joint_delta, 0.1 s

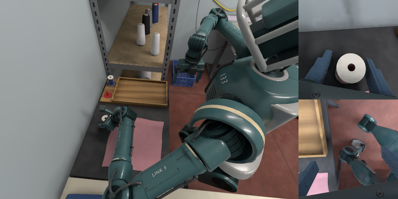R joints 100 32 -88 132 -78 90 -32, 280 -77 175, -1 0 -100, -73 -69 1, 110. L joints 45 61 -68 116 19 -68 -102, 512 300 25, 69 16 -70, 23 -97 0, 56. Torso joints 355. Base. Camera 107 496 686, 36 -53 -77, -79 -61 4

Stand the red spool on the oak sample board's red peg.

L500501500500500501500460 B500500500
